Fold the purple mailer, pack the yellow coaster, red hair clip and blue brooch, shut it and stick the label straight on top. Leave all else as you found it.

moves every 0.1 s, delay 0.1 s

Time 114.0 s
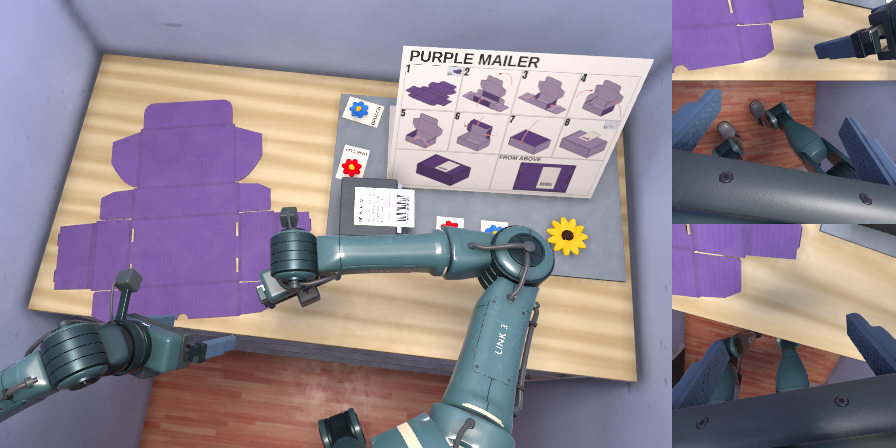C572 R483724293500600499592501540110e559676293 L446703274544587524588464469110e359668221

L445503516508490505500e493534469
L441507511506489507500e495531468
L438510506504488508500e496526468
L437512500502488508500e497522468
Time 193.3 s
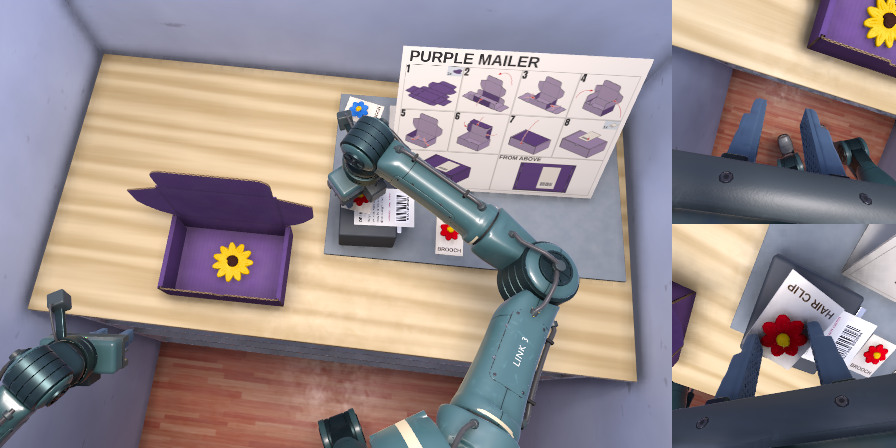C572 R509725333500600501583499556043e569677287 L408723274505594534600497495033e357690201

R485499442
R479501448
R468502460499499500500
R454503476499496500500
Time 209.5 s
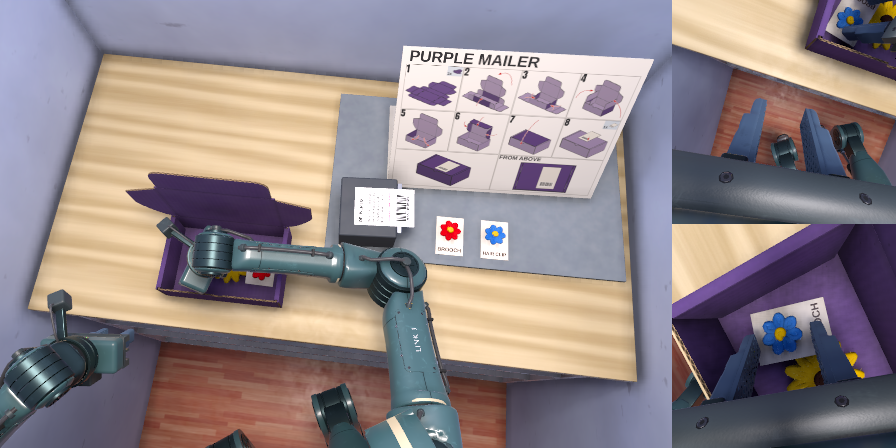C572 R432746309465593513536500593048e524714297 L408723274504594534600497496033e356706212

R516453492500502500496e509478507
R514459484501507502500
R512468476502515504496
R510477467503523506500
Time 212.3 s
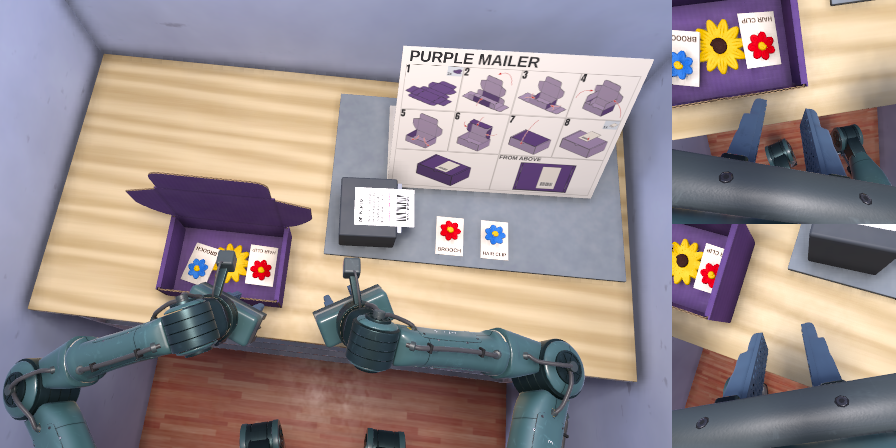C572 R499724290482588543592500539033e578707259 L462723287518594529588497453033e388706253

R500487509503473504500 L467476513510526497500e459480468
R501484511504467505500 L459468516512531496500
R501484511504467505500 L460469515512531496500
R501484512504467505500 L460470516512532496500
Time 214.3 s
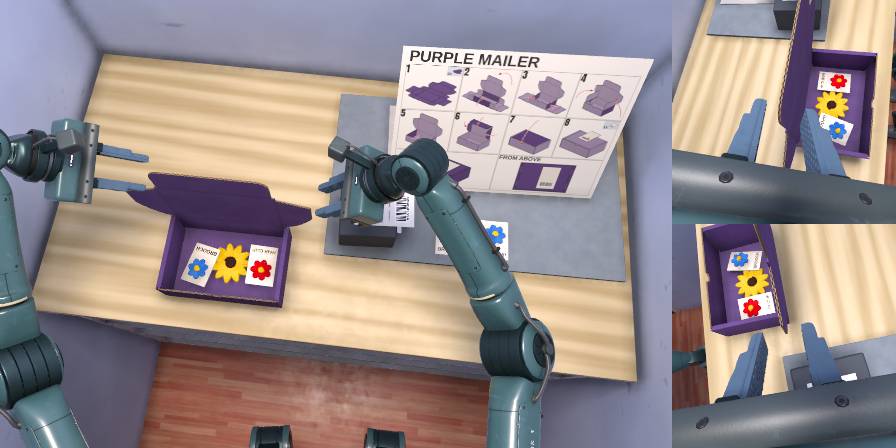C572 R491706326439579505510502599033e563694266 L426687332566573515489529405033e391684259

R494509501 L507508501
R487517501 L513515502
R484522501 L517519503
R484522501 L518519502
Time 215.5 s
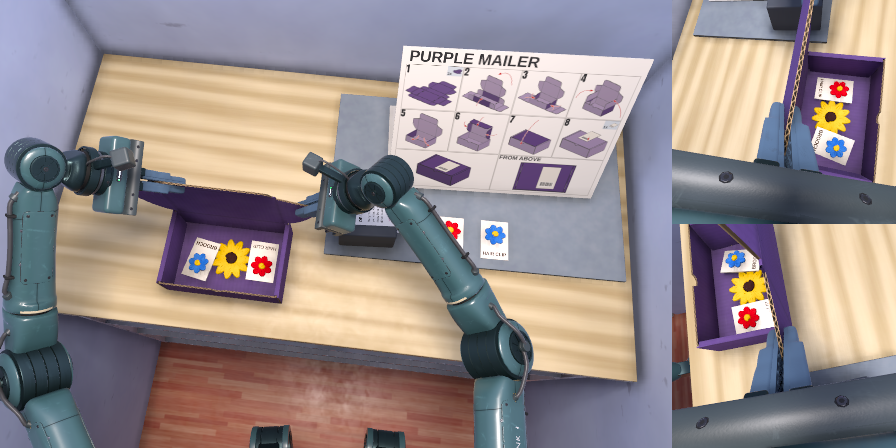C572 R482719327439579507512501599002e558700266 L437699331567572520489536407003e388696255

R499500496503499500500 L498505490536500496500
R499500496503500500500 L499506490538500496500
R499501497503500500500 L500507491539500496500
R499500497503500500500 L501508491538501496500
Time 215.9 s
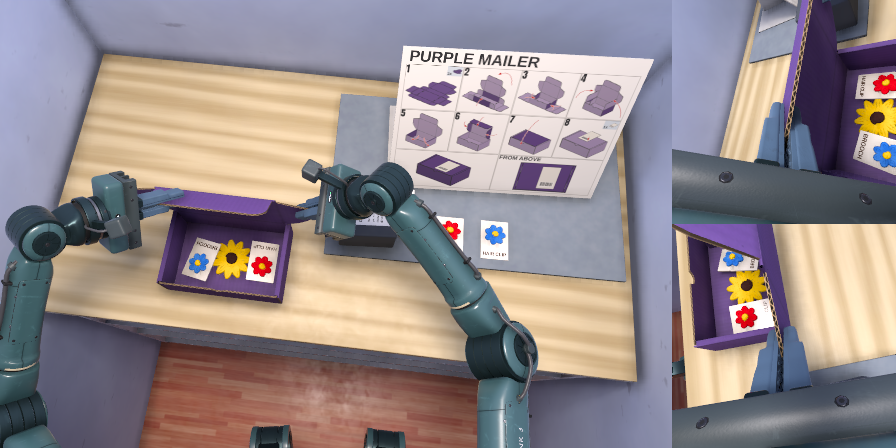C572 R482720326439579510512496599002e560702265 L436701327570551549492574433003e376708241

R499500497503499500500 L502509492538501496500
R498500497503499500500 L503509492538501496500
R497500496503500500500 L504509493538502497500
R497500496503500500500 L504509495537502497500
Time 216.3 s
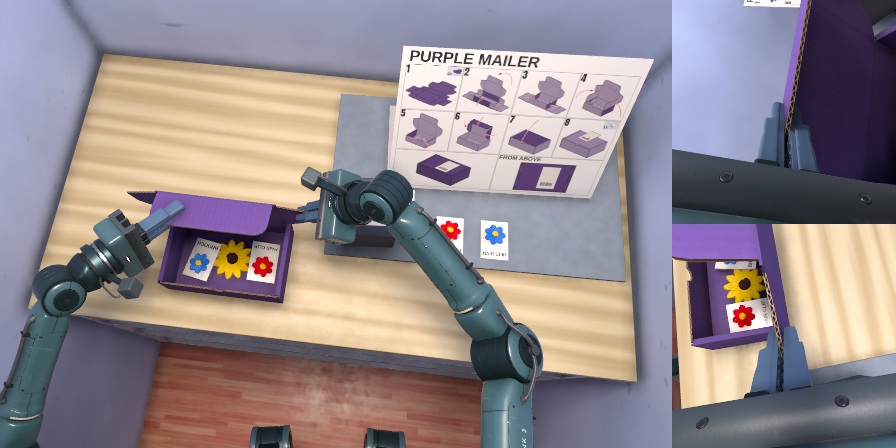C572 R482720324440579515511490599002e562703265 L435704324572509569499599487003e372726220

L504509496531501497500
R497500498502499501500 L504508497524501498500
L504506498519501499500
R497500498502500501500 L504505499518501499500e546532505
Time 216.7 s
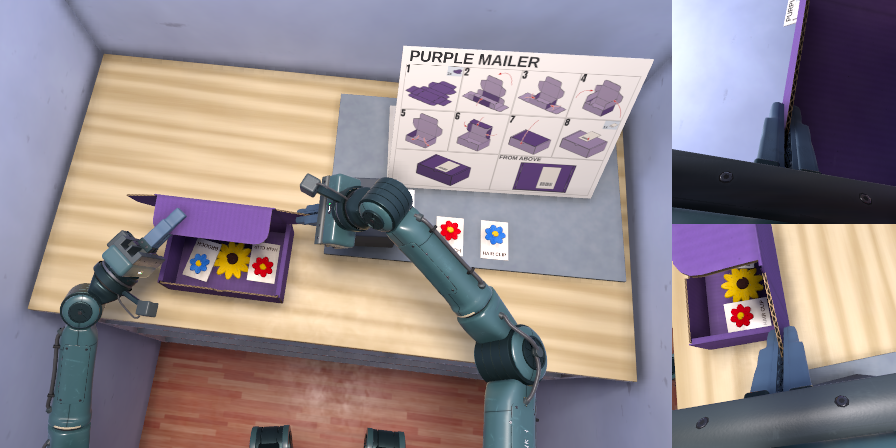C572 R482720324440578517511487599002e564704264 L435706322571481567503597524003e388745217

Re502498500 L504504499510501500527e546527508
L503500499490501502500e505502504
L498495496472500504500
L487490489464499504500
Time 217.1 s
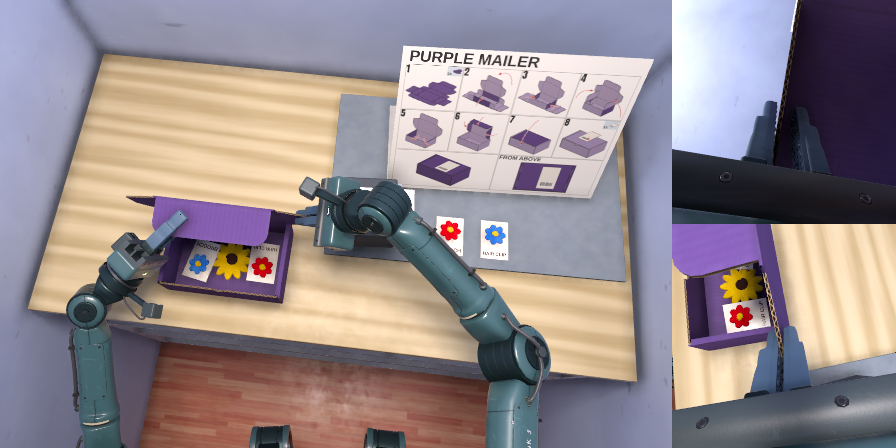C572 R481720323440578518512486598002e565703264 L436706322572483567503598521020e397751218

L480489485464499504510
L475490487464499504500
L473494496464499504500
L472500507463498504500
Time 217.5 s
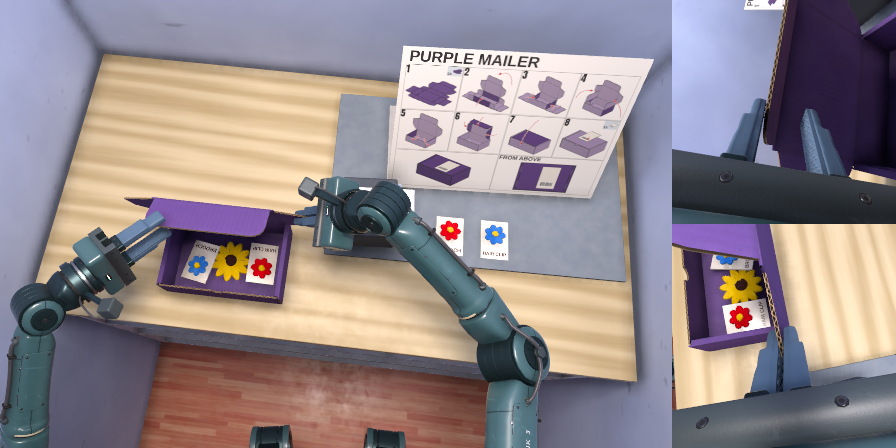C572 R481720323440578518511486598002e564704264 L427702317572523565496596471034e374730217

R500500500 L473505515464498504500
L473507518464498504500
L475506518465498504500
L477505517467499505500
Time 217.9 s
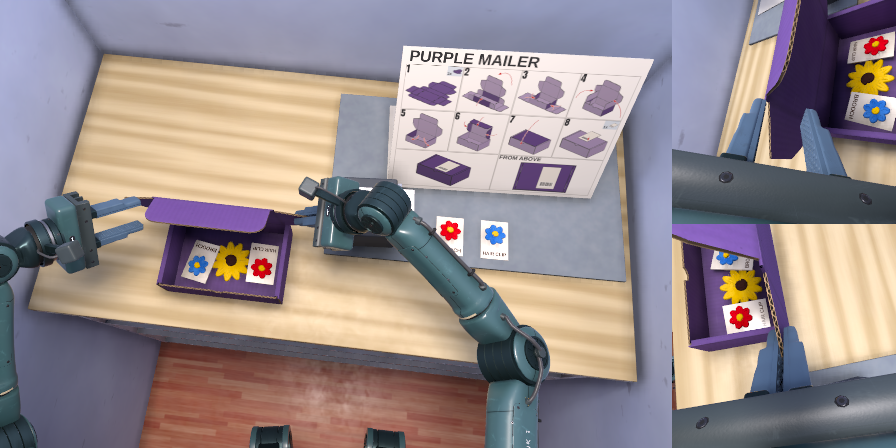C572 R481720323440578518512486598002e564704264 L417705323569557545492568427034e371713231

L479505516469499505500
L485505512474499504500
L491505509480499503500
L493506508482499502500
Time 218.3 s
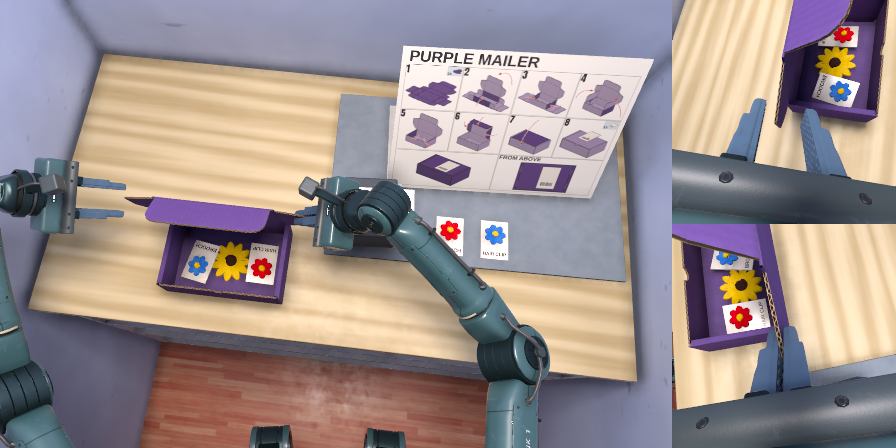C572 R481720323440578518512486598002e564704264 L409707329564574518489532406034e382699250

L495507507484499502500
L502513506490500502500
L509521505497500501500
L515527504
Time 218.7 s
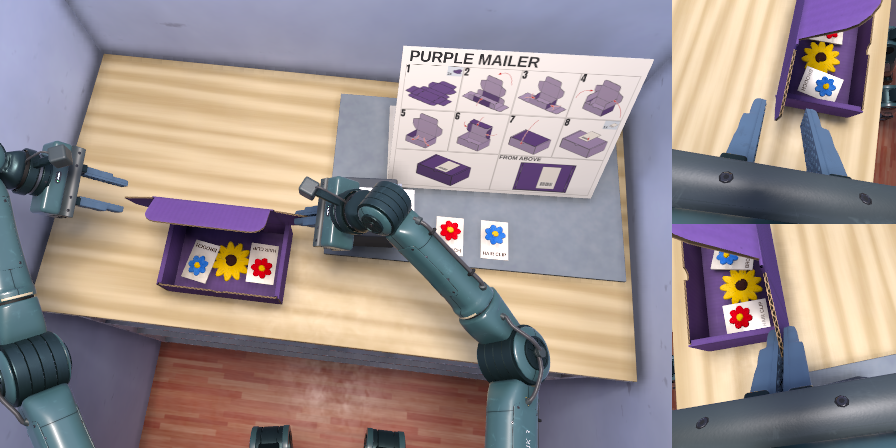C572 R481720323440578518512486598002e564704264 L410712332562578504489514402034e393690259

L518525503
L513515501
L505505500
L500500500
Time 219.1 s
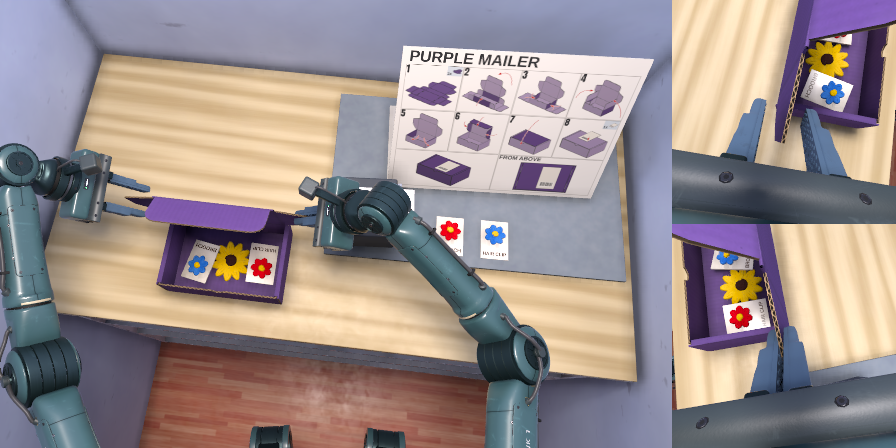C572 R481720323440578518512487598002e564704264 L415719332562578504489514402034e392696259

hold
L500500500500500500466
L500500500
hold
hold
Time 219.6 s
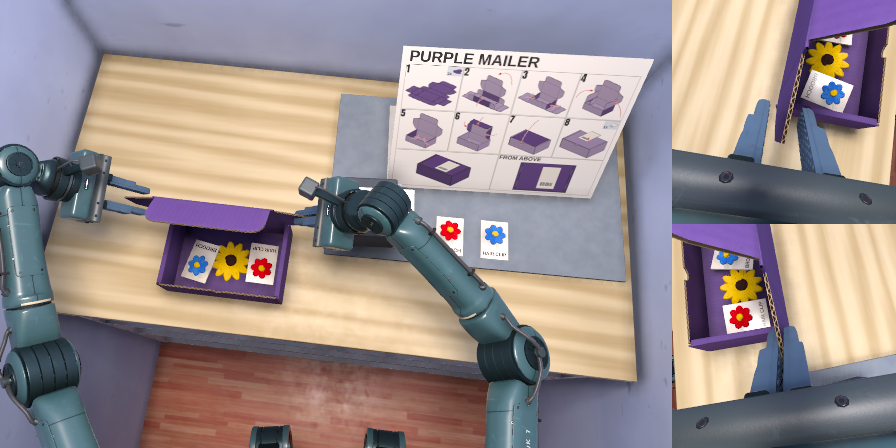C572 R481720323440578518512486598002e564704264 L415719332562578504489514402023e392696258

hold
hold
hold
hold
R500500500500502500500 L500500500500497500500
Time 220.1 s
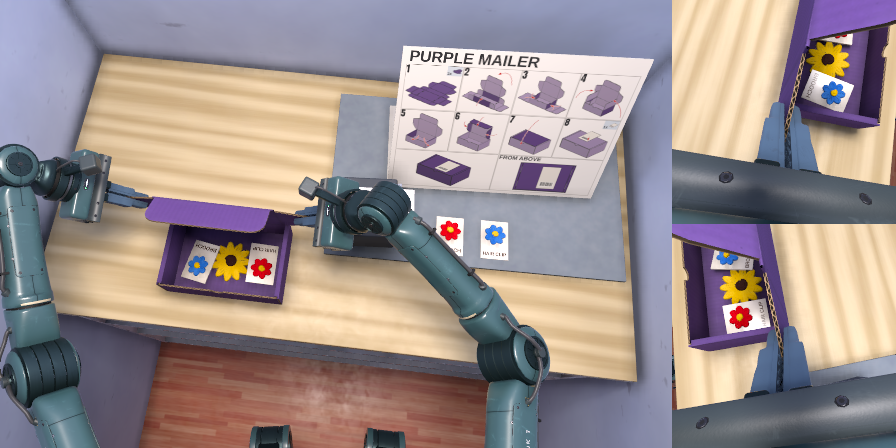C572 R481720323440578518511487598002e564704264 L415719332562578504489514402002e392696258

R499500498500514502500 L500501499499485498500
R497501495500527503500 L501502497499473497500
R495501493500533504500 L502501495499467496500
R495502493499535505500 L503501494499465496500e469523463
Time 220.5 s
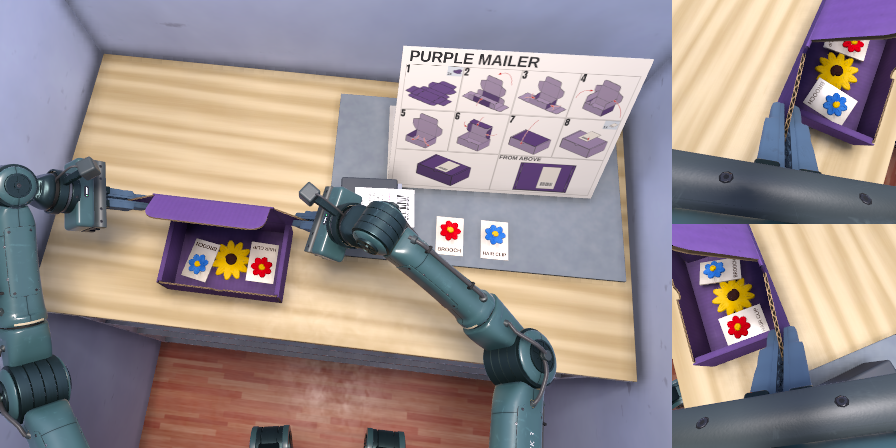C572 R480720322445576536542488590002e568706263 L415719331562575523521512403002e383706249

R493502492499537505500 L505501493499463496500
R492502492499537505500 L506501491500463496500
R490502493499537505500 L507501491500464496500
R490503494499537505500 L509501492500464496500
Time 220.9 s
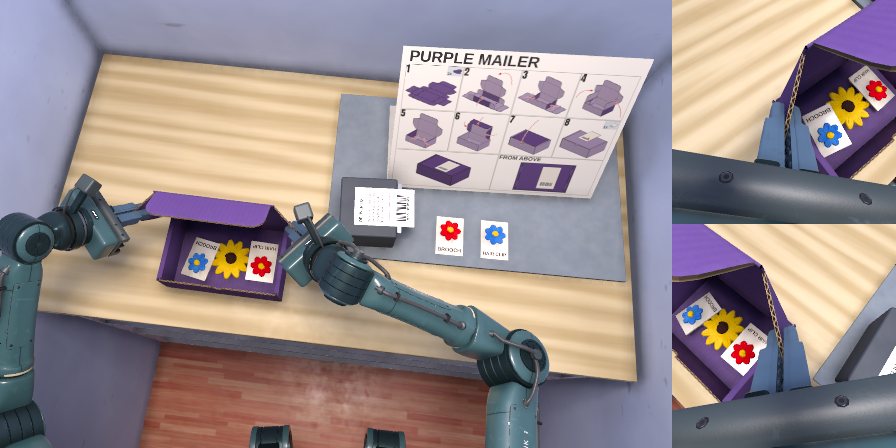C572 R477720319466572561583492556002e563709263 L417720328546572551568508427002e372712234

R489503496499536504500 L510501494500464496500
R489503496499536504500 L510501494501464495500
R488504497501537505500 L511502494502465495500
R489505496504535505500 L510503494505467494500
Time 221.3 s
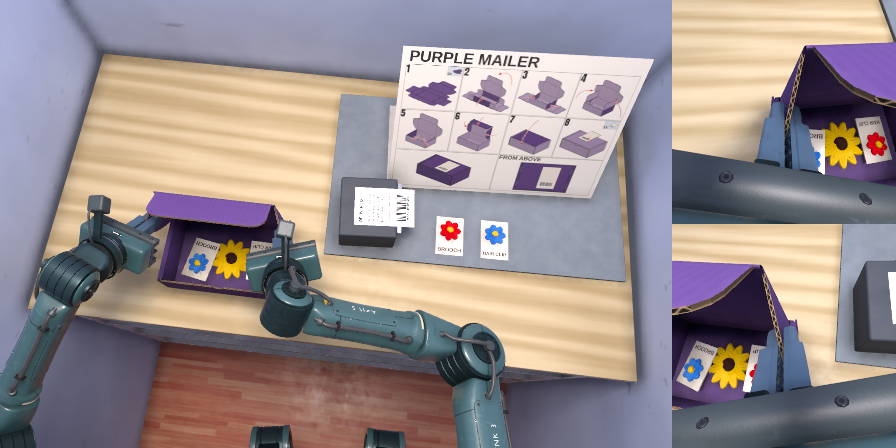C572 R473720317493569572599497513002e549709265 L420720325523570567594503465002e371713231

R491510493511525503500 L507507491513476494500
R494515488519514501500e487510495 L503512488521487495500
R497519485525505498500e501515495 L500516485526496496500
R498520485526501497500e503515495 L499518486527500497500
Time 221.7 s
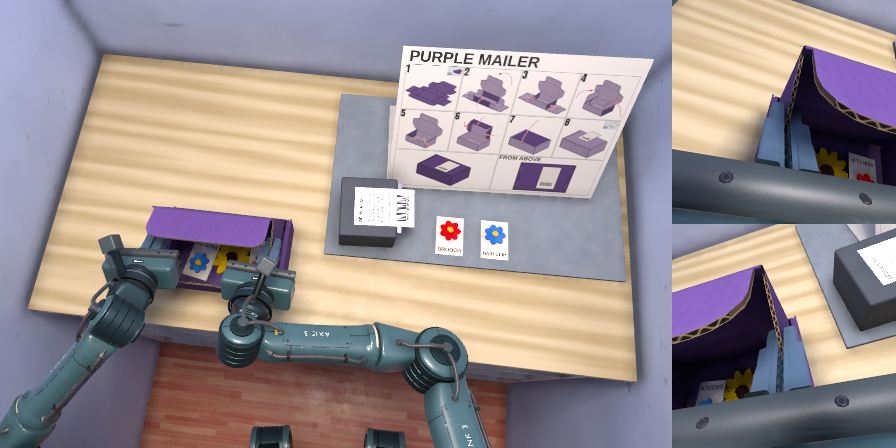C572 R470724312515547587598503481002e536712263 L422724320506547588600496495002e369720220

R499522486527500496500e501515495 L500519488528502498500e500527451
R499523488527499495500e499513495 L501520489528503499519e517545451
R499517492519498496500 L501516492520502500500
R499508496509499498500 L499508496
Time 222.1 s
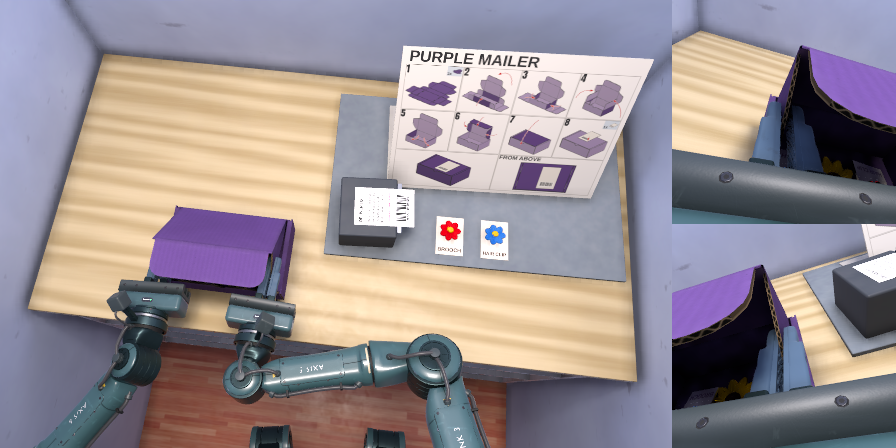C572 R470732308516514598599504484002e536716261 L422731315510514599599495491012e370730204

hold
L499500500
L497499488499500501500
R500501500 L495495472498502502534
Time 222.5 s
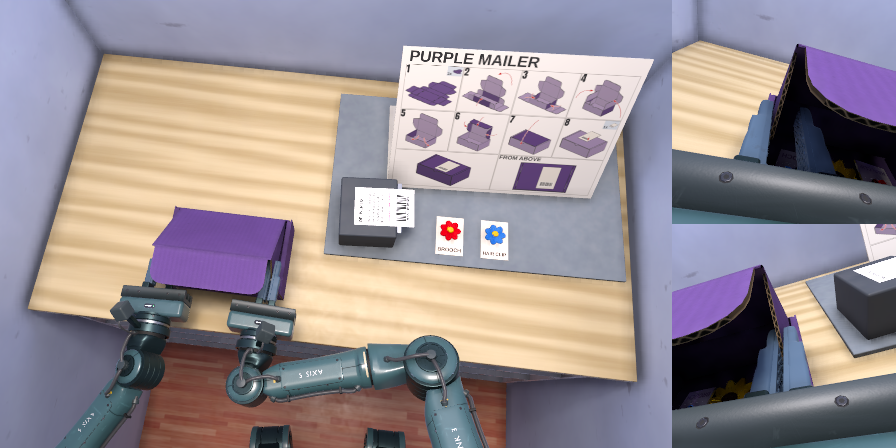C572 R470732307515510598599504484002e536717260 L422732314509511599600496491021e373735200

L491491465496503504500
L489487467495505505500
L487486479493506506500
L486486492491507506500
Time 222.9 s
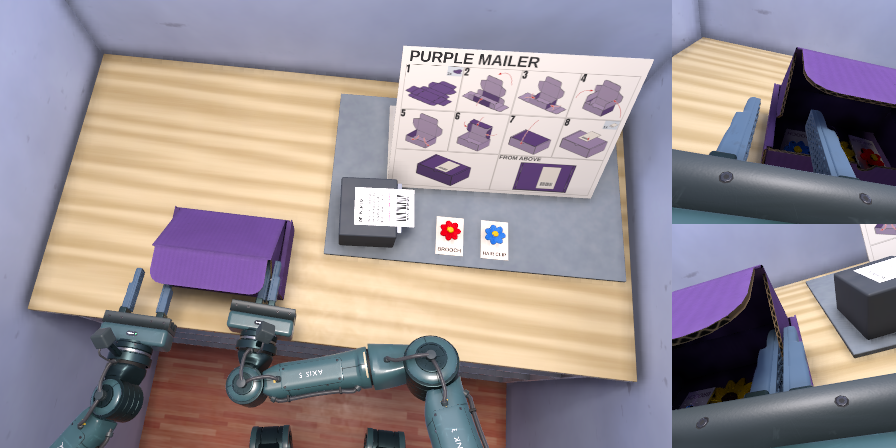C572 R470732307515510598599504484002e536717260 L418728301514517598599501486048e364722190

L485486499490507506500e485449499
L486486501489507506500e492467496
L487485501489507507500
L490484501489508507500
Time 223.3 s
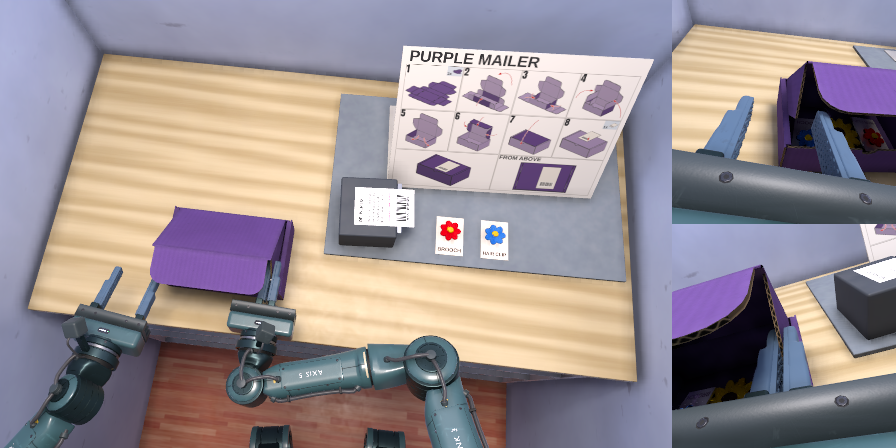C572 R470733307515510598599504484002e536717260 L411722300521533592597507475055e358701188

L491484501488509507500
L499485501488514509500
L510487501488521512500e499490521
L521489502488527513500
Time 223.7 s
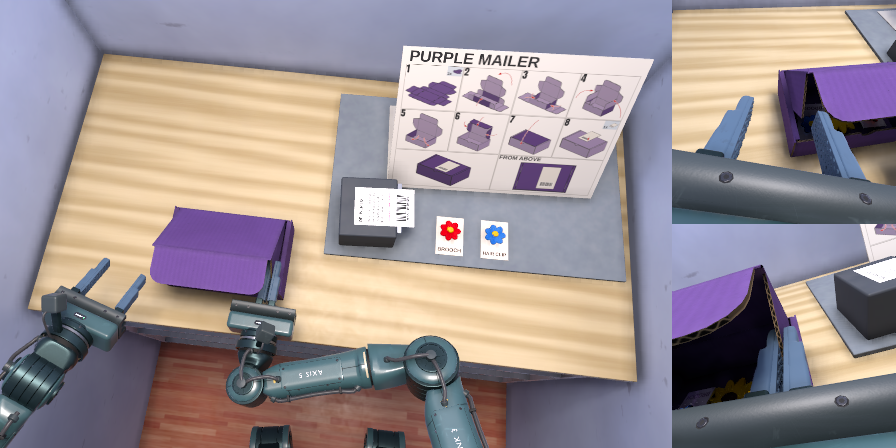C572 R470733307515510598599504484002e536717260 L409715300531550581590513458055e357694190

L530489502488531514500
L537492502487533515500
L541492503487533516500
L542492503487533516500
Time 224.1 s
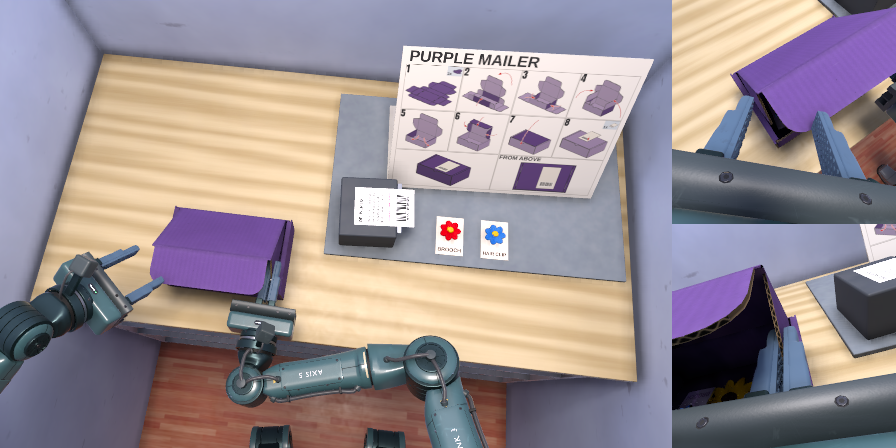C572 R470733307515510598599504484002e536717260 L422711301548571552559518421055e357682206

L541492503487533516500
L540492502487532515500
L540494502487532515500
L539499502489528513500
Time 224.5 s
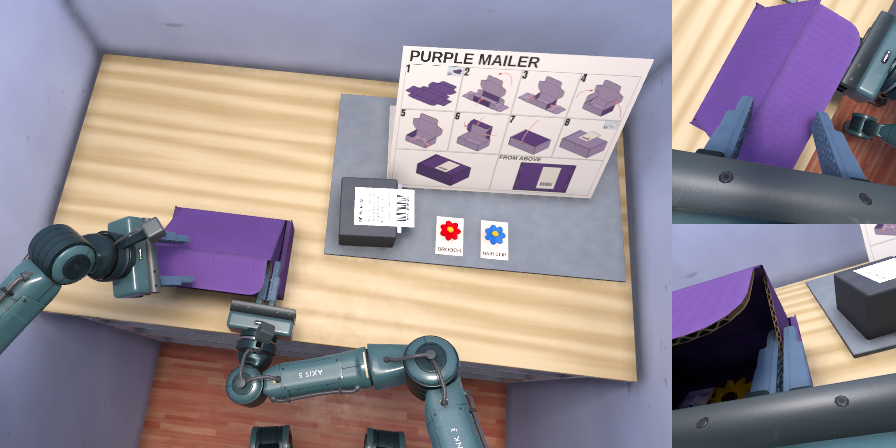C572 R470733307515510598599504484002e536717260 L441708303544589509507507400055e375658236

L536507501493519509500
L531516498497509504500
R500501501499500500500 L527523497499503501500
L521522498
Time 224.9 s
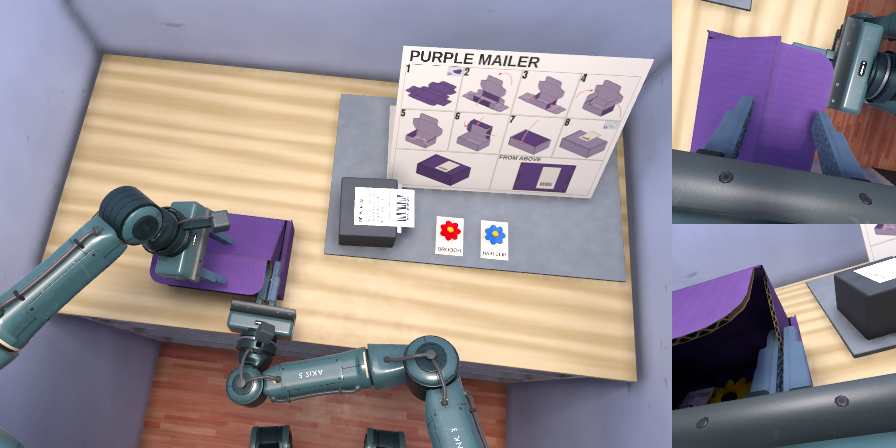C572 R470733307515510598599504484002e536717260 L453712303537593495488500401055e386655246

L512514499
hold
hold
L500500500
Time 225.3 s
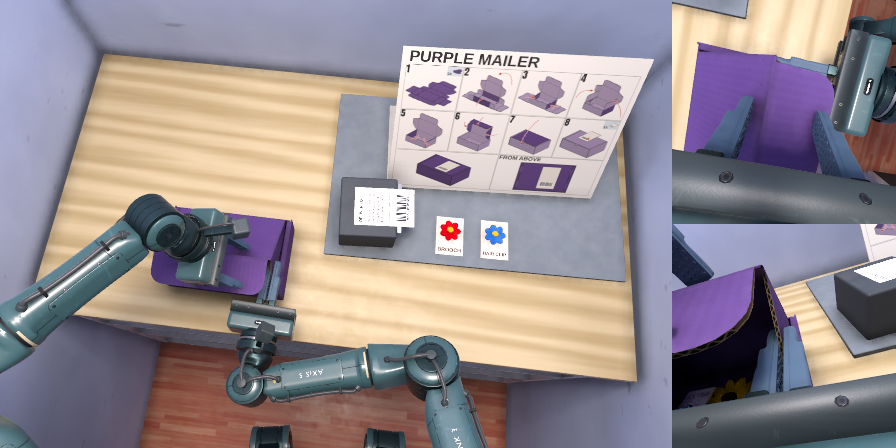C572 R470733307515510598599504484002e536717260 L458717302537593495488500401055e389656249

R500501500499500500520
hold
hold
hold
hold
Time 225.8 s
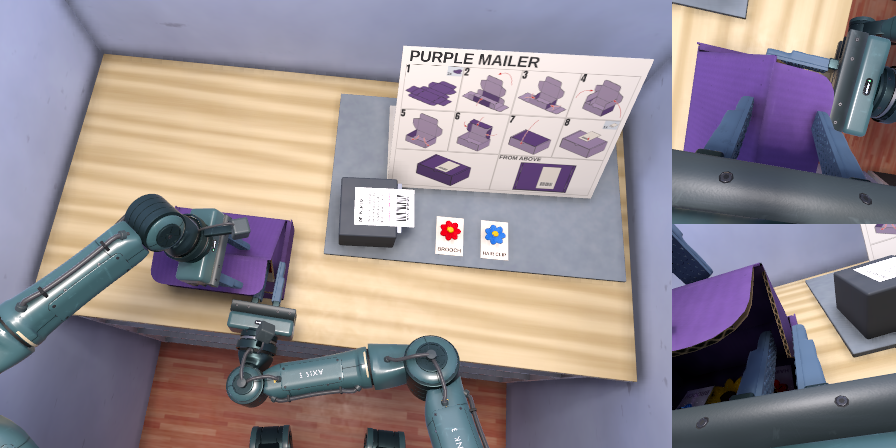C572 R470733307515511598599504484022e536717260 L458717302537593495488500401056e389656249

hold
R499499495497500500500
R498497481490499500500
R499496470484498501500
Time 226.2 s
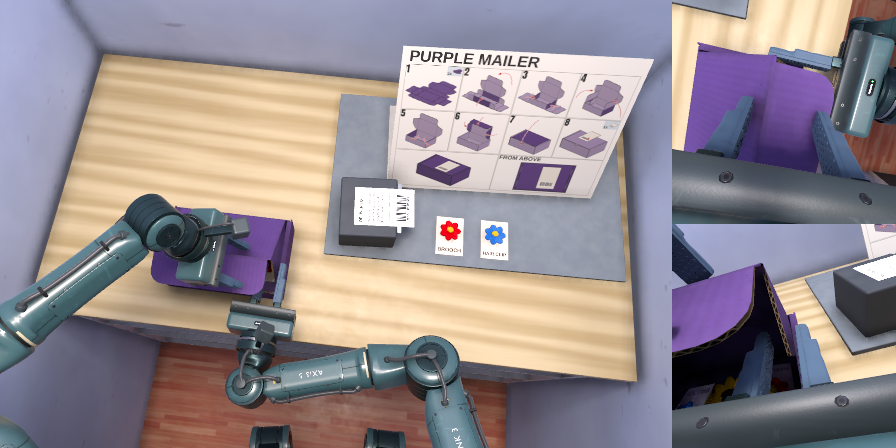C572 R469733306515514598599503484022e536718260 L458716302537593495488500401056e389656249

R501496470484498500500
R501497476487498500500e500512494
R507497482490499500490e503534482
R524498491494500501500e517535483
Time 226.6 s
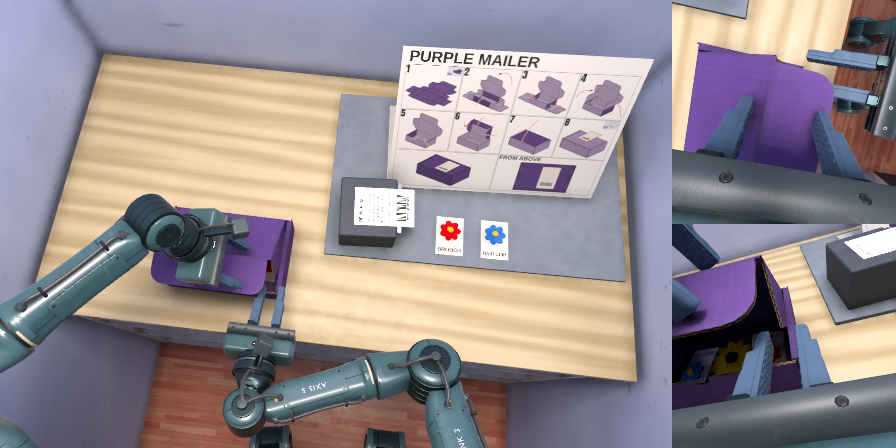C572 R470731293512536593599500487022e537724257 L458716302537593495488500401056e389656249

R536499501495500503500e531523490
R530498512488498509500e532510496
R519498519479496515500
R513496525475496518500
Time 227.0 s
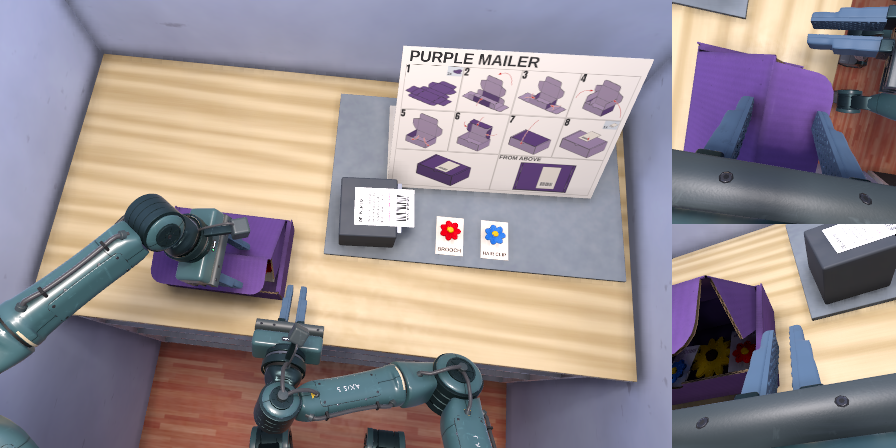C572 R481730295506549587599507489012e546731254 L458716302537593495488500401055e389656249

R510497528475496518500
R508498530475495518500
R505500532476494517500
R502502534478493514500
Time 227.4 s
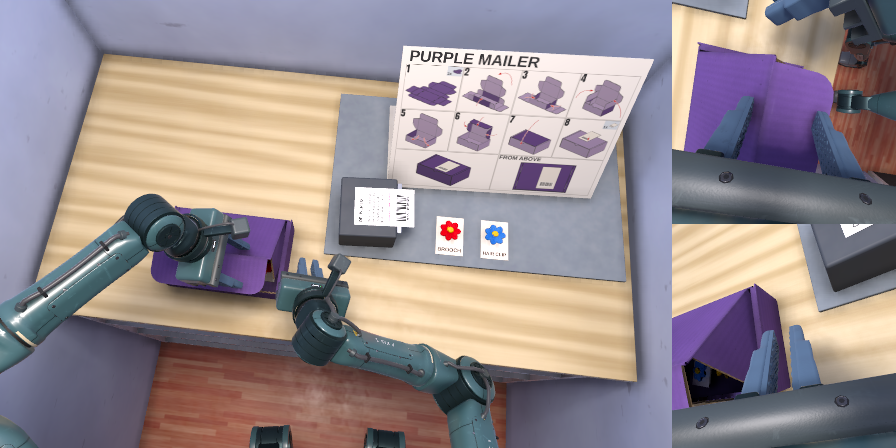C572 R485730307485576563595528488012e551732253 L458716302537593495488500401055e389656249

R499504537479491512500
R497506538480490511500
R496507537480490511500
R496507533482491510500
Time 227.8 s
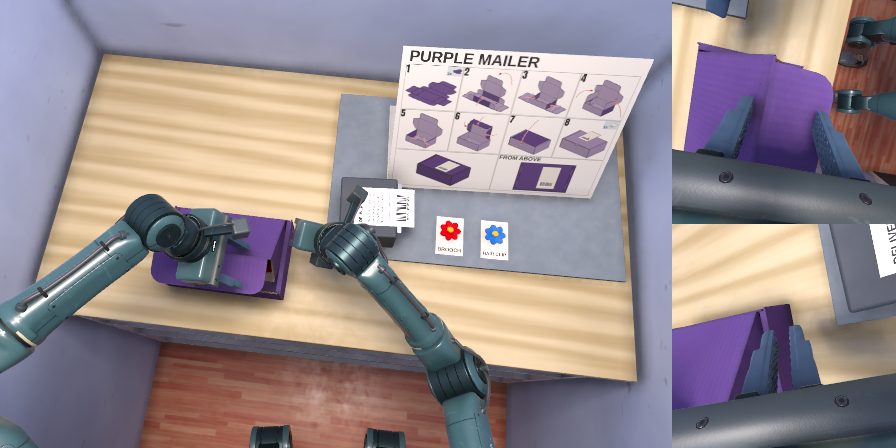C572 R484732322464587533591541489012e548726257 L458716302537593495488500401055e389656249

R495506528485492509500
R491510524488494508500
R483516520492496506500
R475522514496498505500
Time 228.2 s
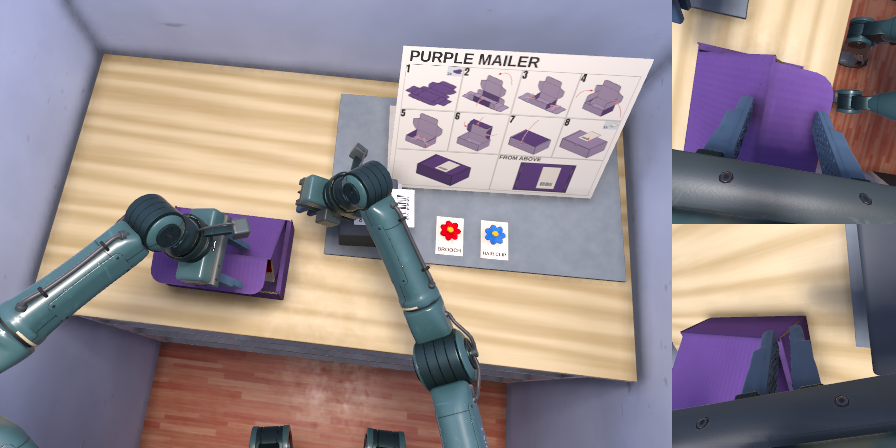C572 R481736334450586510586550489012e540712263 L458716302537593495488500401056e389656249

R469526509499499504500
R470527504501500503500
R475522499501500502500
R482517495 L500504503500501500508
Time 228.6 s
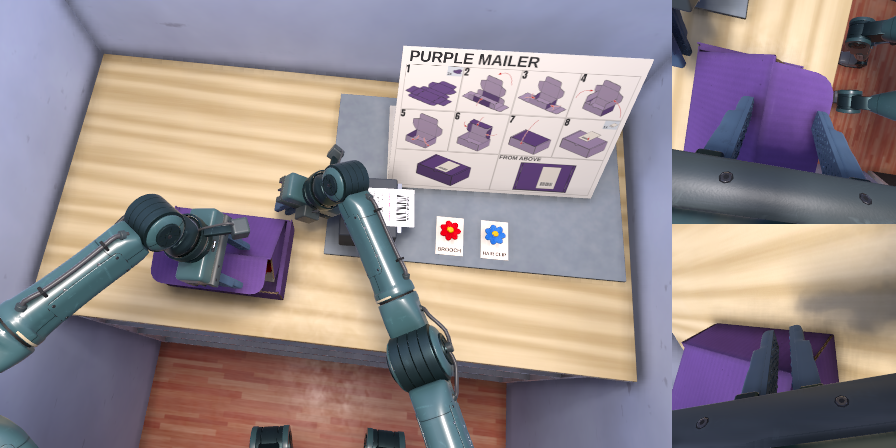C572 R469746336445583507582556489012e529704264 L458716302537593495488500401055e389656249

R486512492 L501511507
R491508492 L502518511500501500516
L502522511
R499503498500500500500 L501521510503500500510
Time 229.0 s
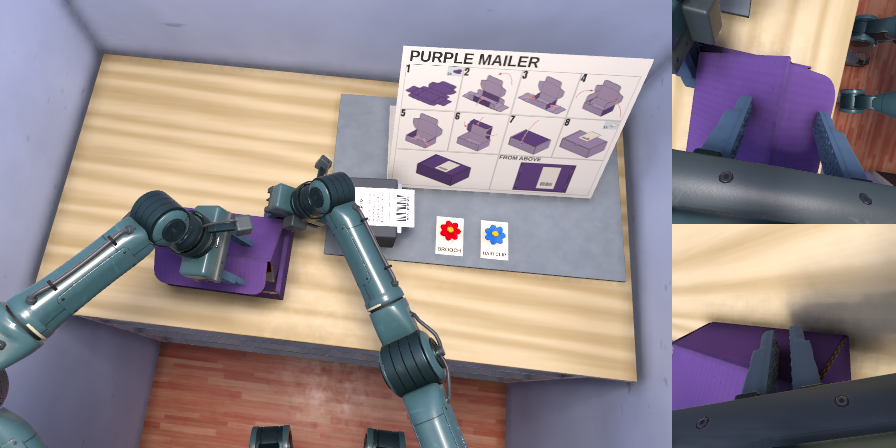C572 R464750333444583507582556489012e527708262 L458722306537593494487499401067e391659252

L501518508507500499500
L501514507510500499491
L501511506513500498500
L500509503515500498490
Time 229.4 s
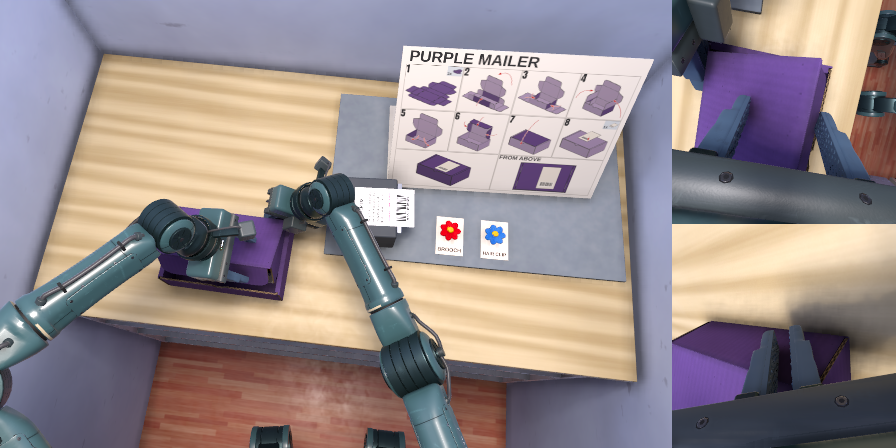C572 R464750333444583507582556489012e527709262 L458728308538592505486511402060e389661251

L500508501515500497492
L499507498514500498492
L499507496512500498490
L499507495510500499500e492495490
